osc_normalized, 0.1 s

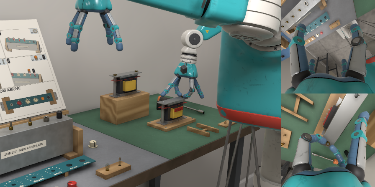R 425 -364 940, 4 17 -98, 86 -50 -5, 16, tips 0 -15 111, 87 0 116, 0 15 111, -92 0 112. L 436 174 1190, 0 0 -100, 0 -100 0, 126, tips 0 73 123, 73 0 123, 0 -73 123, -73 0 123. Base. Camera -132 969 1324, 47 -85 -25, -87 -49 3

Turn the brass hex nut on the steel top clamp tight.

[0.000, 0.000, 0.000, -0.015, -0.059, 0.344, 0.87, 0.000, 0.015, 0.000, 0.022, 0.000, -0.016, 0.000, -0.019, -0.001, -0.012, 0.000, -0.013, 0.000, 0.000, 0.000, 0.000, 0.000, 0.000, -1.00, 0.000, 0.000, 0.000, 0.000, 0.000, 0.000, 0.000, 0.000, 0.000, 0.000, 0.000, 0.000, 0.000, 0.000, 0.000]
